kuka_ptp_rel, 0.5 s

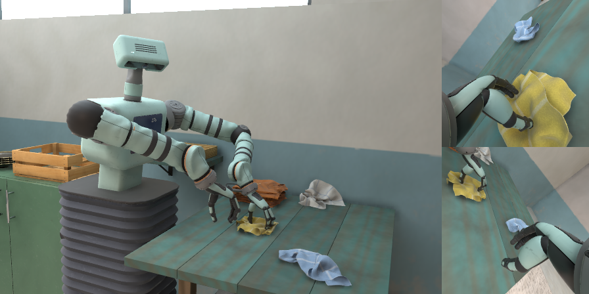R joints 87 79 -94 115 78 -39 45, 499 -219 933, 0 0 -100, 83 55 0, 31, tips 13 18 105, 18 61 105, 3 61 106. L joints 69 46 -83 104 51 -71 100, 510 96 814, 0 0 -100, -98 19 0, 55, tips 13 -5 105, 18 -71 105, 4 -74 105. Torso joints 249. Base. Camera 931 -1255 1324, -39 91 -16, 92 40 3

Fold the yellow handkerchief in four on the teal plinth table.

R: GRIP(30.3)
L: PTP_REL {A1 1.73, A2 1.67, A3 0.80, A4 2.42, A5 2.74, A6 -1.24, A7 -1.03}
L: GRIP(44.7)
L: SET_thumb({thumb_x 0.0, thumb_y -4.7, thumb_z 0.0})
L: SET_index({index_x -0.1, index_y 2.4, index_z -0.8})
L: SET_middle({middle_x 0.0, middle_y 3.2, middle_z 0.0})
